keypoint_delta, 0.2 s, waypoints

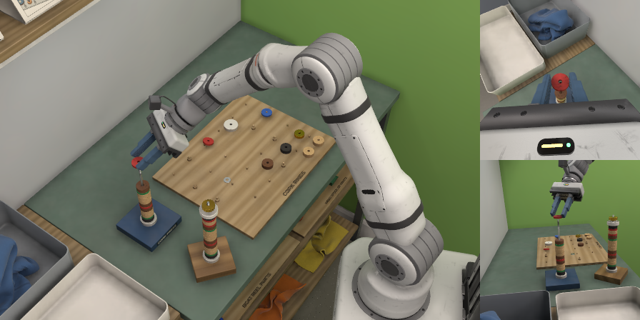R -227 1111 963, -70 66 -27, -40 -5 92, 30. Base. Camera 2175, 0 76 65, 100 0 0

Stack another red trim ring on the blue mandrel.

R500504500488499529511502475
